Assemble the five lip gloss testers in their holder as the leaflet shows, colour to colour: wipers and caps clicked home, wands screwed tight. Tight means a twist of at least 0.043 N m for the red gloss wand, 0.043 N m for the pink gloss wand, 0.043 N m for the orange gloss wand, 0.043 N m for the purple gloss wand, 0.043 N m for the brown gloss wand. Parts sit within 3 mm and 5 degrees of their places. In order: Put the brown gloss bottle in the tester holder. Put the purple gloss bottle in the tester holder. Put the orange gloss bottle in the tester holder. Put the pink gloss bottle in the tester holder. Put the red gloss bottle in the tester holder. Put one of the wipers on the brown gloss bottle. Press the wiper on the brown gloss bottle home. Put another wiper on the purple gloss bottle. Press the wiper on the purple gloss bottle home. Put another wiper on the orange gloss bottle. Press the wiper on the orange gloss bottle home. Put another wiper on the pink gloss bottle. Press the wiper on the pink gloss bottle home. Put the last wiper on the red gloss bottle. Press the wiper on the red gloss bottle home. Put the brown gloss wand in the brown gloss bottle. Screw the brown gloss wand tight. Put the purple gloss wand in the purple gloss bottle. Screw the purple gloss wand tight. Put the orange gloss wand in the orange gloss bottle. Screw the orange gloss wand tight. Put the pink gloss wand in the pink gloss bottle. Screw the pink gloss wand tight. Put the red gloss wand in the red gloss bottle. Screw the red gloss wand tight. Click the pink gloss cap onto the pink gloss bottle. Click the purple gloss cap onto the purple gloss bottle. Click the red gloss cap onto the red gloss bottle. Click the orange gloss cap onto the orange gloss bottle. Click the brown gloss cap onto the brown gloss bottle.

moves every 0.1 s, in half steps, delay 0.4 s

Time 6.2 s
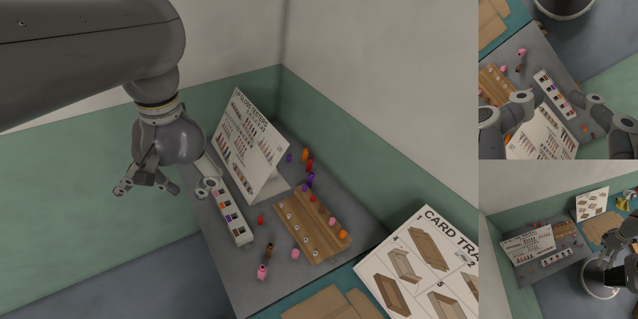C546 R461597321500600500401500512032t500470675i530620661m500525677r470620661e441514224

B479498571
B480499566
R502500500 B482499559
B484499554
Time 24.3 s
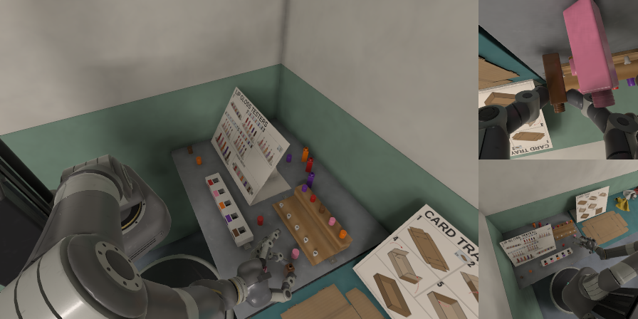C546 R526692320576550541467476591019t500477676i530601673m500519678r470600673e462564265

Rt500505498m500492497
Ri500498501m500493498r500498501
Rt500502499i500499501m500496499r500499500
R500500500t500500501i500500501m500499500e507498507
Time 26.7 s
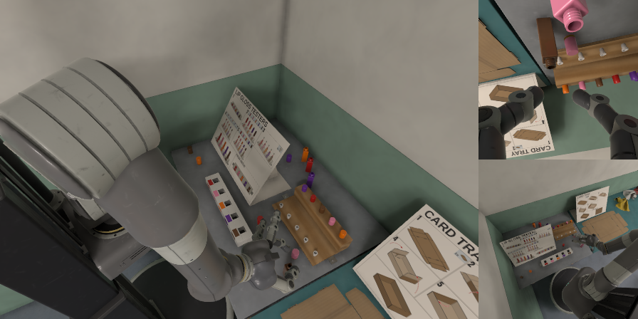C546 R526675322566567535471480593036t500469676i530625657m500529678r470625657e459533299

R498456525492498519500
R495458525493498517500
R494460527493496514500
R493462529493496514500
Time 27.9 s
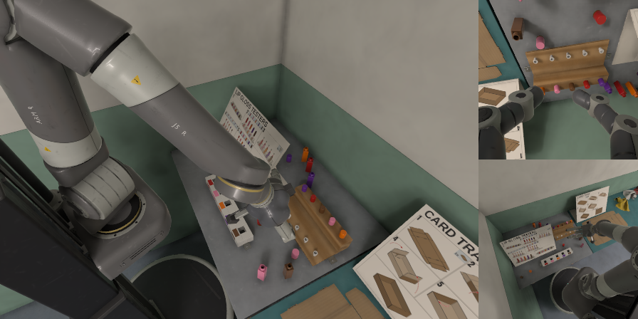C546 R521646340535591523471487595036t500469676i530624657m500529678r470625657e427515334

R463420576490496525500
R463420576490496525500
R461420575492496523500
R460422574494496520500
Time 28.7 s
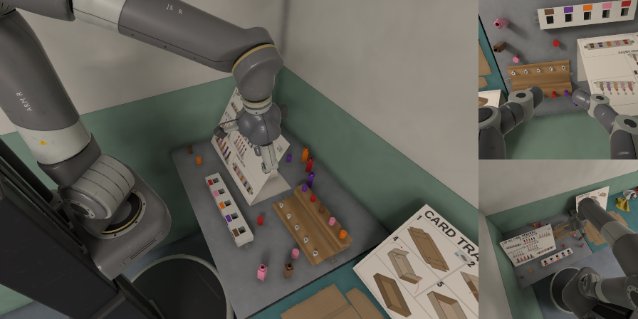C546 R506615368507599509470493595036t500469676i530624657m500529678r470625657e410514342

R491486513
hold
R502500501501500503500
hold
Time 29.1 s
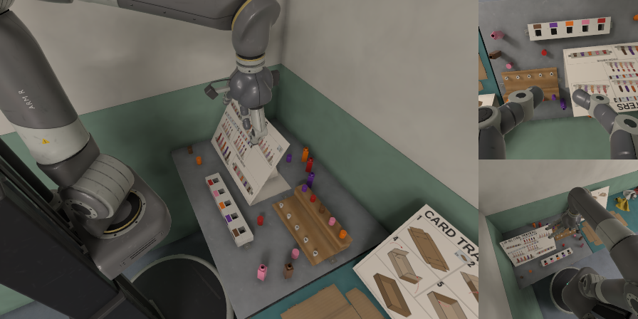C546 R501604377500600505469495595036t500469676i530624657m500529678r470625657e409514342

hold
hold
R499502502502500501500
R499504502504500501500
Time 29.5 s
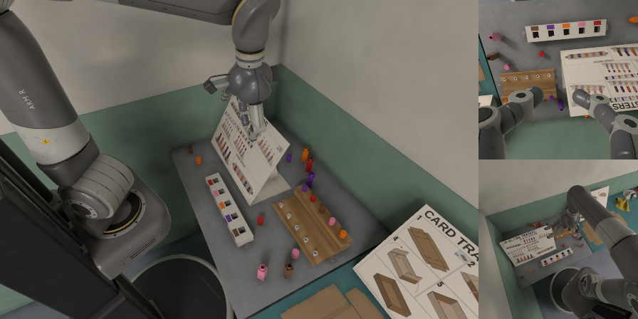C546 R500603378498600506469494595036t500469676i530624657m500529678r470625657e410514342

R501506503506502499500
R501506503507502500500
R501508506512504501500
R504510505514504500500
R504512505516504498500
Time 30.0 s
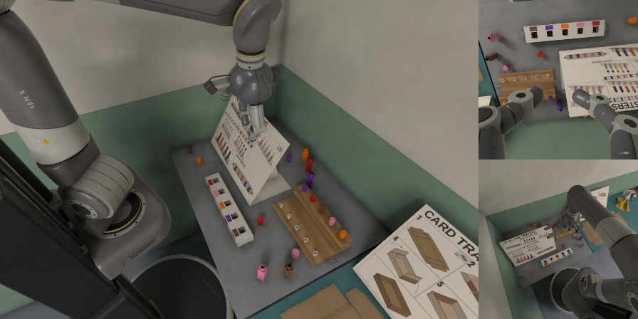C546 R500604378498600508470492595036t500469676i530624657m500529678r470625657e410514342

R506512506517506497500e490502508
R509512504519510496500
R514510505522510496500
R516510501524512492500
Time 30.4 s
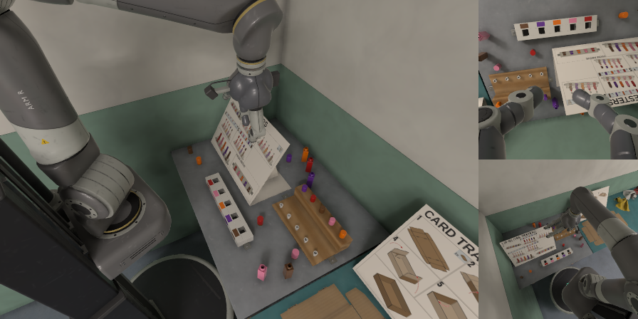C546 R501606379498599517472484595036t500469676i530624657m500529678r470625657e410514342

R521508497524514490500
R526508494525516488500
R532506488523520487500e490500508
R536504479523524484500e486502510
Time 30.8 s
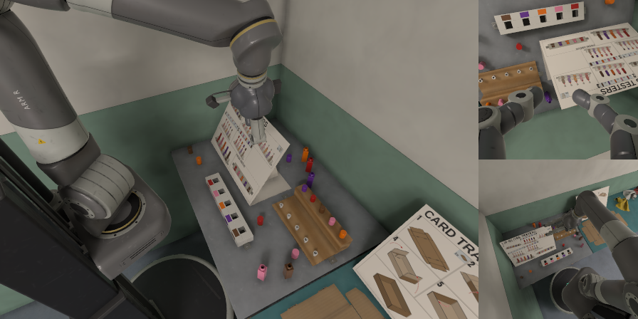C546 R503608381503595532478470593036t500469676i530624657m500529678r470625657e408515343

R540502469522528481500e486502507
R542502456522530479500e487502505
R545504441517534478500e486502507
R544504428513538477500e484502509
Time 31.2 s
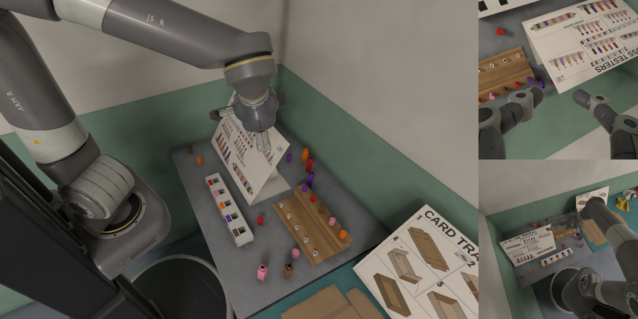C546 R510610379516587547487455588036t500469676i530624657m500529678r470625657e406515343

R540504419510540475500
R533508411504540476500
R525512416497536479500
R519512429491530482500
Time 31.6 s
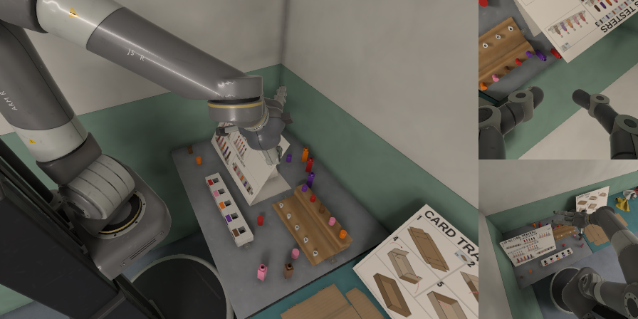C546 R520610369541575552500443582036t500469676i530624657m500529678r470625657e404515345

R517512446482522483500
R517512468474512485500
R516510491469502489500
R513510509465494491500
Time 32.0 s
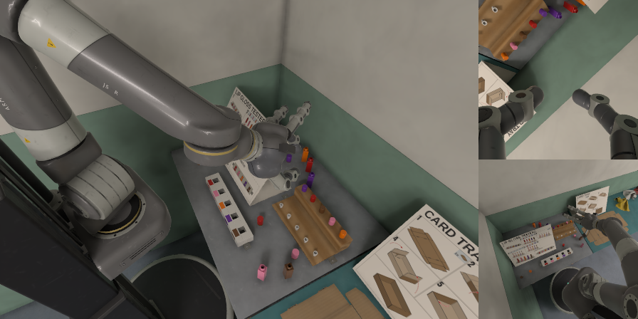C546 R528612350565565539513440579036t500469676i530624657m500529678r470625657e401515345

R512508522461490490500
R510506531460488492500
R506506533458486494500
R504506534459484496500e497500498
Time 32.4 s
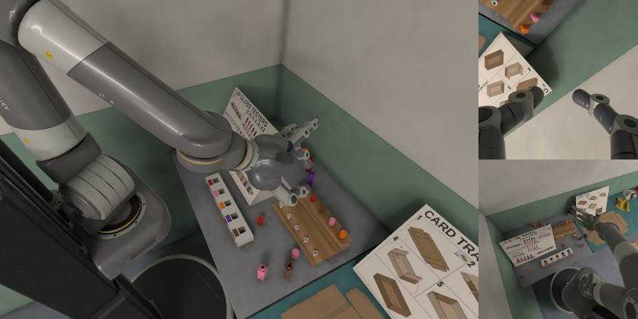C546 R532614344574564522512455588036t500469676i530624657m500529678r470625657e401516346

R498504535461484498500e496500495
R494502537462488499500e496500495
R491498538470496501500
R493492536484506502500
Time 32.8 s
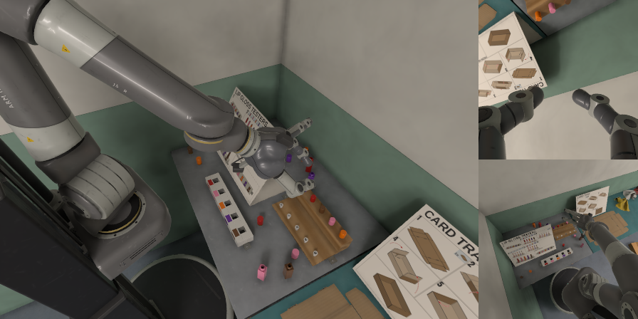C546 R534616350576564510501484599036t500469676i530624657m500529678r470625657e400516346

R493488532499514502500
R494488530509518504500
R491490528514520505500e509496480
R489492527514520507500e510496478
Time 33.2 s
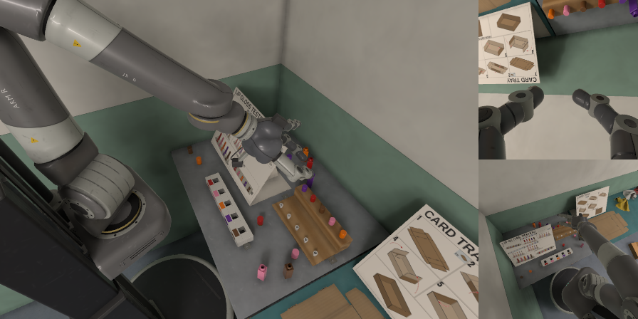C546 R532616358576565499494509599036t500469676i530624657m500529678r470625657e400516344

R485496526514520512500e512498482
R481500528512518515500e516498484
R476506532512514518500e517498485
R471508536513512521500e516498487
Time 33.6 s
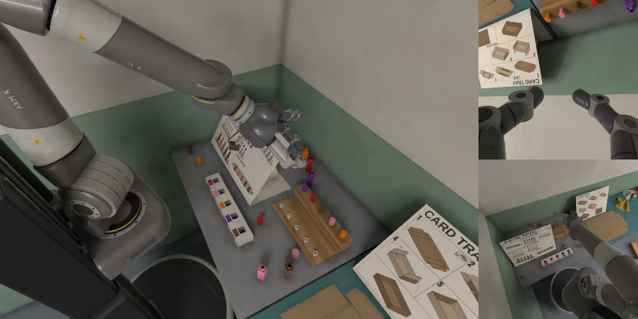C546 R530614364573568492508502600036t500469676i530624657m500529678r470625657e401515341

R466508540512510522500e517498490
R461510544512508525500e517498492
R456510547514506526500e517498492
R454508551514504526500e516498494
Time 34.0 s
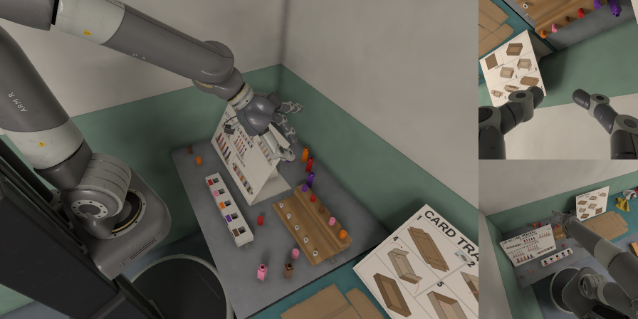C546 R525614370563577491521494598036t500469676i530624657m500529678r470625657e404515337

R451508554514502526500e518498495
R449506555513500528500
R448502556513500528500
R448498556515498527500
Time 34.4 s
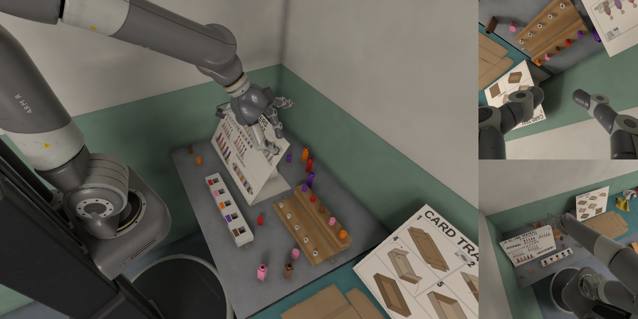C546 R515617380548588495528490595036t500469676i530624657m500529678r470625657e407514336

R446496558515496527500
R447494553514496526500
R450492553513496523500e517500497
R451490551512494522500
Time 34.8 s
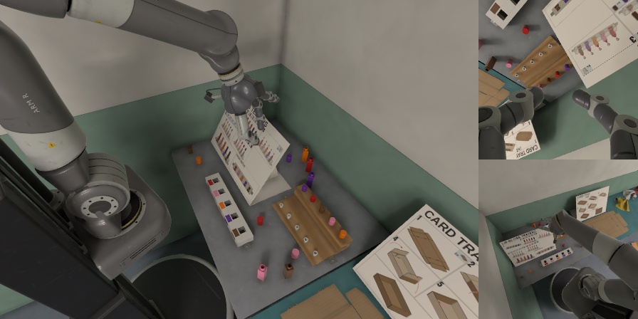C546 R501618395527596505531487594036t500469676i530624657m500529678r470625657e410514336

R452486550513494521500
R455486545513496521500
R459486540512494518500
R464486536510494517500
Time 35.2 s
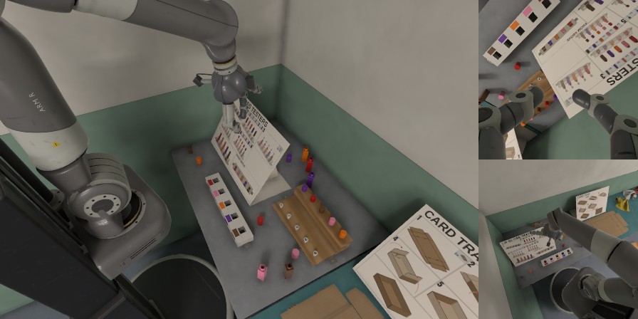C546 R490616405511599513531484594036t500469676i530624657m500529678r470625657e413514336

R466486533509496516500
R470486530508496513500
R474486524508496510500
R478488519508496510500
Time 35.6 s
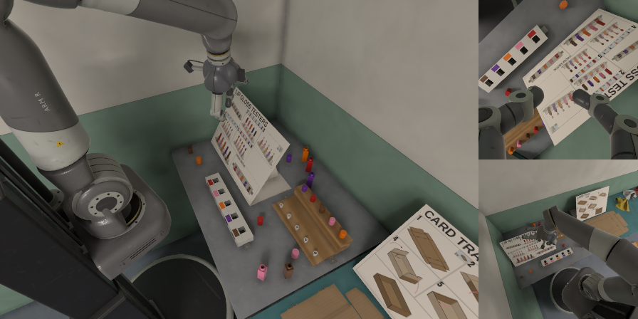C546 R480613415497598521529481594036t500469676i530624657m500529678r470625657e414514337

R483490515506498509500
R487494513503498507500
R492496509502498504500
hold
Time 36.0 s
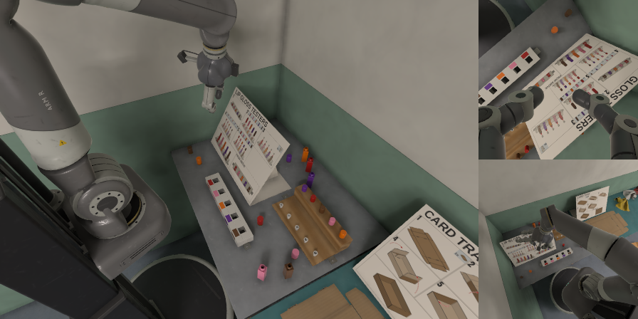C546 R473610421487596526528478594036t500469676i530624657m500529678r470625657e415514337

hold
hold
R513508485498498499500t500502500m500496499
R526516465497494498500t500505499i500495504m500492498r500496503
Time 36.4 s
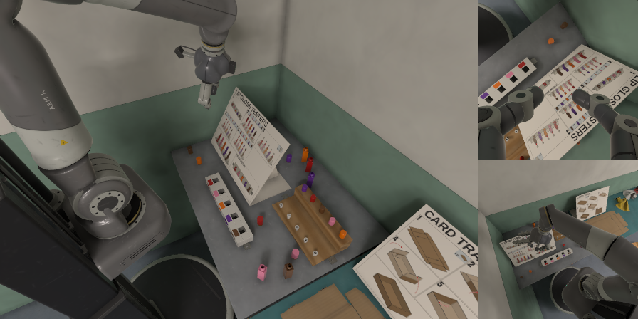C546 R471609424483594528527477593036t500469676i530624657m500529678r470625657e415514338

R540526445495490497500t500502499i500499500m500497499r500499500
R550536430495488497500t500500501i500501499m500502500r500501499
R555544419494486494500t500499501m500504501
R558548411494486494500
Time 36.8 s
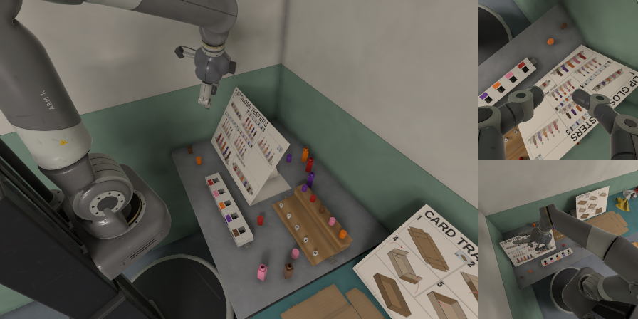C546 R472610421483595527526477594034t500470676i530624657m500527678r470625657e416514338

R556550407493486493500
R555554407493486493500
R552554409494488494500
R548554407493488493500
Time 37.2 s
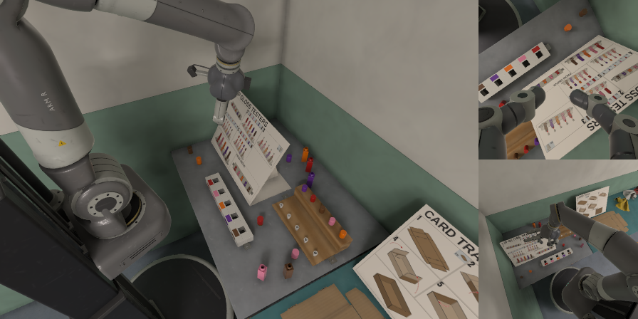C546 R484618405484596523516480597032t500471676i530624657m500526678r470625657e419514339

R547556406493488493500
R546558408494488494500
R546560408494488494500
R543560408494488491500e546510514
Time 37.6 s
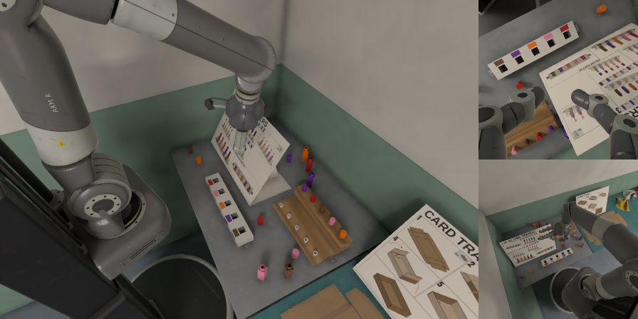C546 R496630385486597518505483598033t500471676i530624657m500527678r470625657e426515340

R541560407494486491500
R542562410494486491500
R542566410496488492500
R541566412496490492500
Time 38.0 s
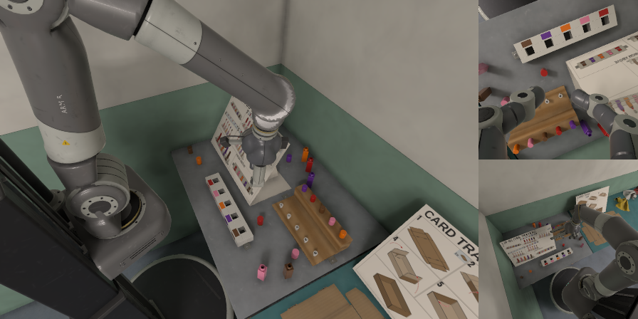C546 R506643364489598513495486599033t500471676i530624657m500527678r470625657e437517343

R541568412496490492500
R542570417496488492500
R543568425496490492500
R540560438497492493500
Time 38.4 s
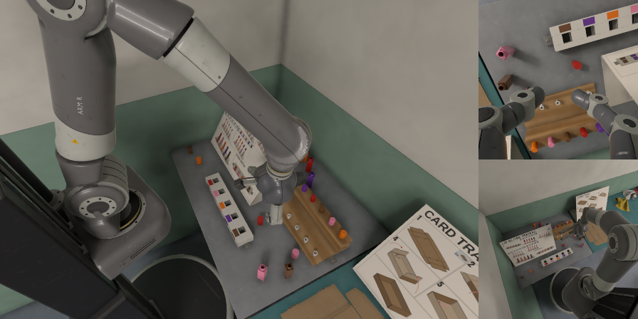C546 R516659342493599509483490598033t500471676i530624657m500527678r470625657e451521344

R533546455497494493500
R525532471499496494500
R513514487
R504504498
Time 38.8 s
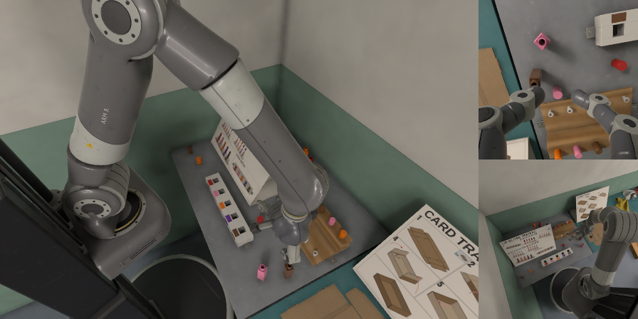C546 R525672327496600507476492597033t500471676i530624657m500527678r470625657e468530340

hold
hold
hold
hold
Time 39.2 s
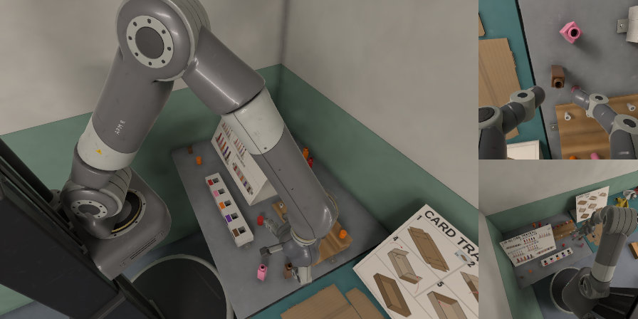C546 R529678321498600506473493596033t500471676i530624657m500527678r470625657e472533338

R499512504500502500500
R500526507498504499500
R499536504
R499540502
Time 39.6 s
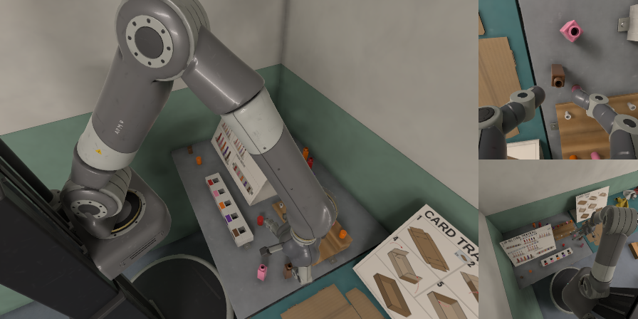C546 R529678321498600506473494596033t500471676i530624657m500527678r470625657e472532338

R500538500
R500534500t500501500
R500526500t500504499i500499501m500495499r500498501
R500520500t500504500i500501500m500497500r500500499e513512502
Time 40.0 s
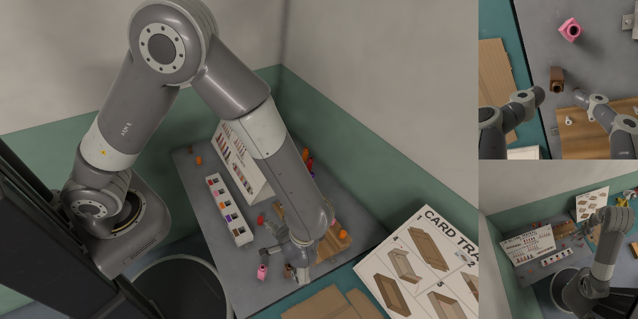C546 R529686322499600505475494597033t500471676i530624657m500527678r470625657e476536338

R500510500500498500500t500505500m500496500r500501499e506508502
R499504502500496500500t500505500m500496500e501502498
Rt500505500m500496500
R500498500500502500500t500505500m500496500
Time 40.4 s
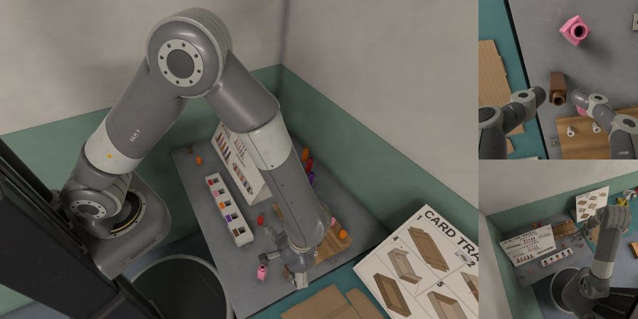C546 R529692322499600505475494597028t500473676i530625657m500524678r470623658e480539338

R500500500t500501500m500499500
Rt500503499i500499500m500494498r500498502
Rt500507497i500496504m500488496r500493506
Rt500509496i500492506m500486494r500493506
